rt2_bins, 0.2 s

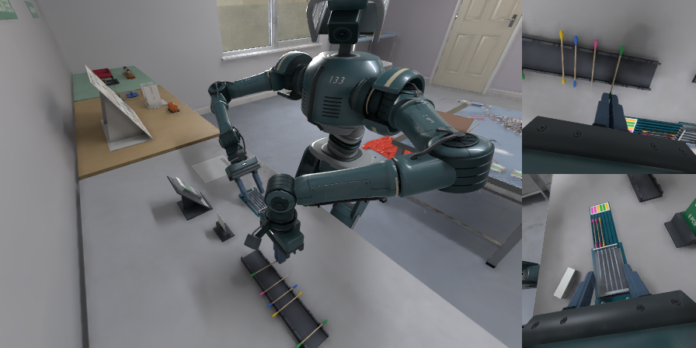R 406 9 31, -1 68 -73, 100 1 0, 51. L 495 268 48, 0 0 -100, -6 -100 0, 3. Base. Camera 718 544 558, -44 -68 -58, -83 56 -4

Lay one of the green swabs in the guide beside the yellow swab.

0 128 128 128 128 128 128 156 120 118 132 128 128 90 240 128 128 128
